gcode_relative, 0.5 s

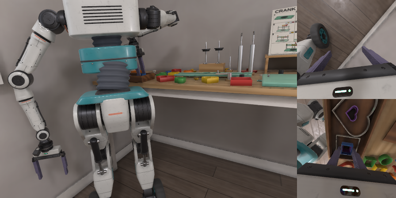R 244 -191 868, -16 -16 -97, 70 -72 0, 45. L 41 401 361, 0 0 -100, 0 100 0, 128. Base. Camera -868 -26 988, 95 -17 -26, -20 -98 -7

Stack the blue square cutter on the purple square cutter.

T1 G91 G1 X0.0 Y-0.1 Z-7.8 A0.0 B0.0 C0.0 S60.2
